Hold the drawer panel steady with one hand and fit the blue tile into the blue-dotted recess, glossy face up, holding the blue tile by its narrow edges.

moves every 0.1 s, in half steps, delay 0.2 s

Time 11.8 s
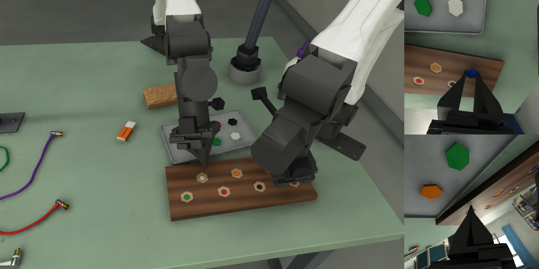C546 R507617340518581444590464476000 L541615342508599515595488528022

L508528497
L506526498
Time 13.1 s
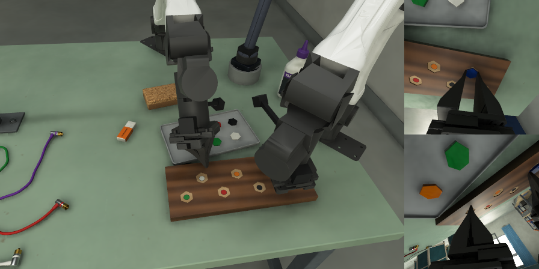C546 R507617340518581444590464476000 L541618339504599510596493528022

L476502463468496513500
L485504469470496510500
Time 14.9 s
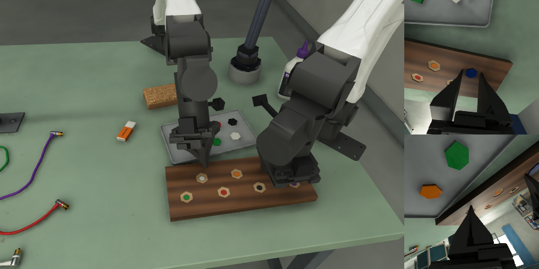C546 R507617340518581444590463476000 L541619339503600501596497529036

R486516516508502505500 L519408497
R487476509503502505500 L526400500499504498500
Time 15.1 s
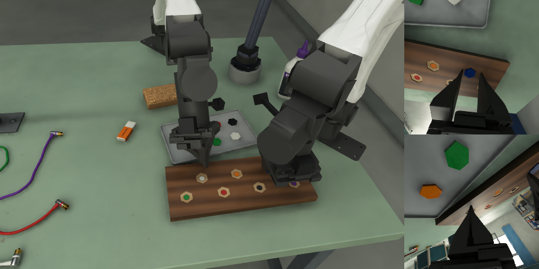C546 R507617340518581444590463476000 L542616340504600502596496529036

R485444529502500503500 L532408505500502500500
R480418565504498502500 L532424513503502501500
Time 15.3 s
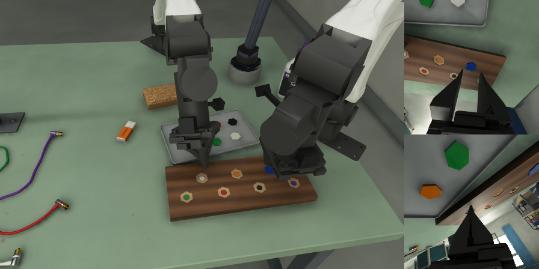C546 R507617340518581444590463476000 L542609338502600500596498529036

R478400588502498499500 L526444511504502502500
R479398590494498499500 L520462509
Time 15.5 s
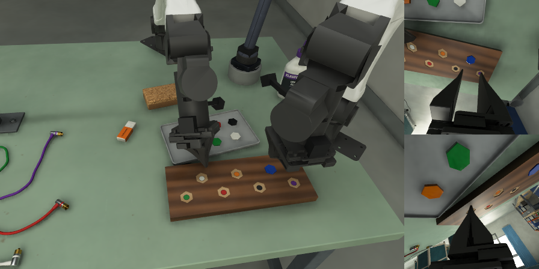C546 R507615342518582445590464475000 L543603338501600499596499529036

R483418569492498498500 L510476505501502502500
R486454548
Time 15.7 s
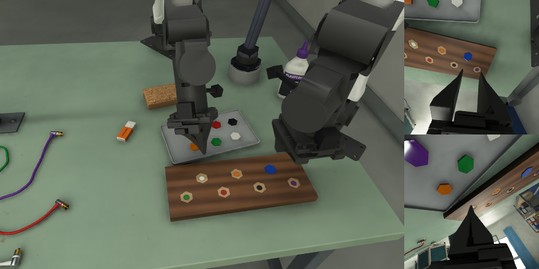C546 R505607349518581445590464476000 L545600339501600500596499529036

R489486531
hold
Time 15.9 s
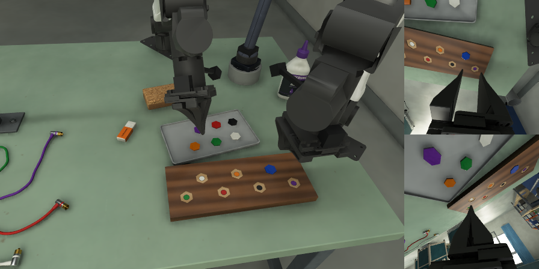C546 R505601353518580442590463477000 L546600339502600501596498529036

hold
hold
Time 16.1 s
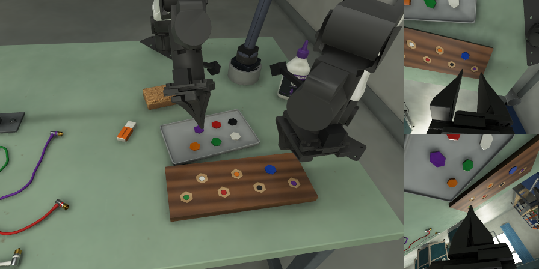C546 R504602354518580443590463477000 L546600339502600501596498529036

hold
hold
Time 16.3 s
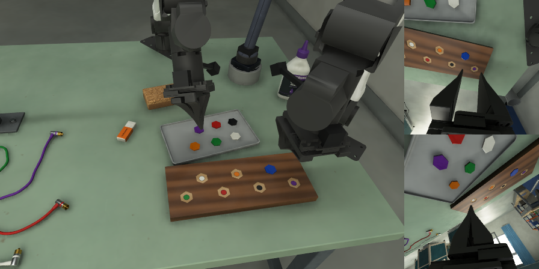C546 R504602354518581444590463476000 L546600339502600501596498529036

hold
hold
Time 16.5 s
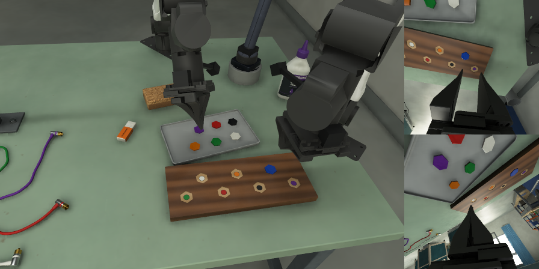C546 R504602354518581444590463476000 L546600339502600501596498529036

hold
hold
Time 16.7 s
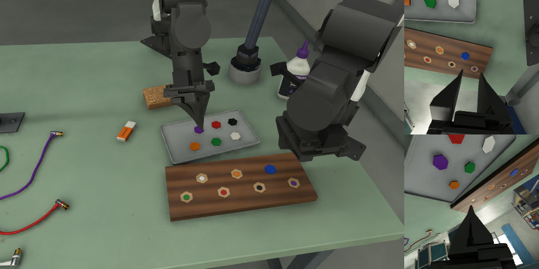C546 R504602354518581444590463476000 L546600339502600501596498529036

hold
hold
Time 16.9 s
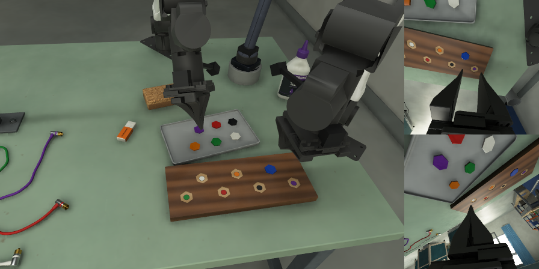C546 R504602354518581444590463476000 L546600339502600501596498529036

done
